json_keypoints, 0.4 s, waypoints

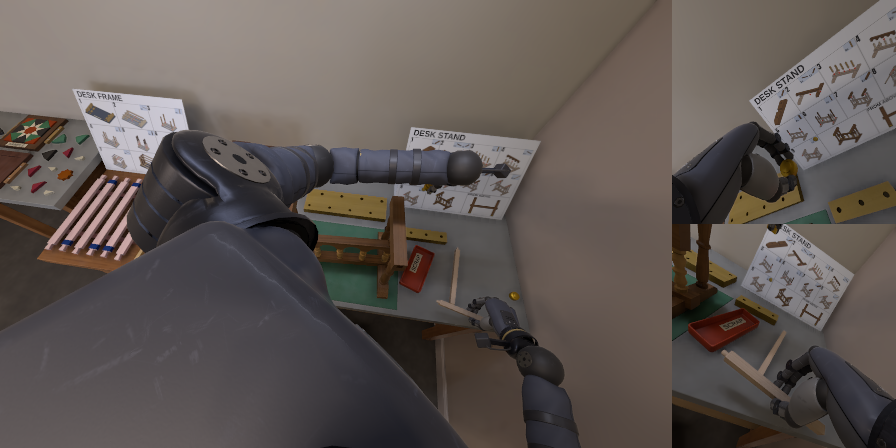R 475 -88 62, -1 17 -99, 78 61 10, 10, tips 15 27 124, 24 53 125, 6 51 125, -10 41 57, -22 41 52. L 575 250 227, 2 2 -100, -62 -78 -2, 19, tips 14 -27 125, 24 -61 126, 6 -61 125, -10 -43 55, -22 -42 50. Base. Head 54 61. Camera 88 52 801, 28 39 -88, 81 -59 0
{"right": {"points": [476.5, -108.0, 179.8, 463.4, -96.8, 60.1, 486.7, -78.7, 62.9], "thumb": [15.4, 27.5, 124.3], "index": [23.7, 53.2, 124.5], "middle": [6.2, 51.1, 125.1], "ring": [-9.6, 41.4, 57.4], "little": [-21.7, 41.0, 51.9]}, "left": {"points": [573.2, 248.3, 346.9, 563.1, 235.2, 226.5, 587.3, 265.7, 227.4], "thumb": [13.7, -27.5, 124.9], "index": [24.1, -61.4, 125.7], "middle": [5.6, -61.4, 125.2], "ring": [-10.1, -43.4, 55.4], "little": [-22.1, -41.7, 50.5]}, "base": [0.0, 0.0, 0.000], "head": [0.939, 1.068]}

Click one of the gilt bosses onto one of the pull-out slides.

{"right": {"points": [478.9, -122.6, 205.6, 465.1, -74.4, 96.1, 482.4, -65.2, 99.9], "thumb": [16.1, 35.8, 122.6], "index": [22.8, 51.0, 123.6], "middle": [5.6, 46.9, 123.1], "ring": [-10.2, 42.1, 56.4], "little": [-21.6, 41.7, 51.0]}, "left": {"points": [540.2, 165.0, 358.4, 532.3, 159.1, 238.2, 552.1, 172.9, 238.7], "thumb": [15.2, -43.7, 120.0], "index": [22.3, -53.4, 122.7], "middle": [5.5, -54.3, 122.2], "ring": [-10.2, -43.7, 55.3], "little": [-21.7, -41.7, 50.4]}}
